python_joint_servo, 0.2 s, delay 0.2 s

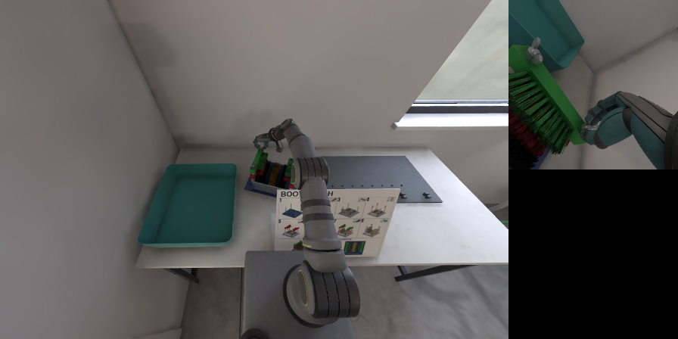R joints -2 64 -2 46 51 53 -101, 681 124 140, 26 5 -96, 30 95 13, 13, tips 13 27 104, 19 51 104, 5 53 105. Torso joints 580. Base. Head 0 50. Camera 17 159 748, 64 0 -77, 0 -100 0
arm.servo_j([-0.030, 1.120, -0.029, 0.800, 0.891, 0.923, -1.761])
arm.gripper.move(0.013)
arm.move_thumb(0.013, 0.027, 0.104)
arm.move_index(0.019, 0.051, 0.104)
arm.move_middle(0.005, 0.053, 0.105)
torso.move(0.580)
base.move(0.000, 0.000, 0.000)
head.move(0.000, 0.871)

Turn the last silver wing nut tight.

arm.servo_j([-0.160, 0.971, -0.150, 1.063, 0.934, 0.604, -1.282])
arm.gripper.move(0.019)
arm.move_thumb(0.012, 0.023, 0.104)
arm.move_index(0.021, 0.054, 0.105)
arm.move_middle(0.005, 0.055, 0.105)
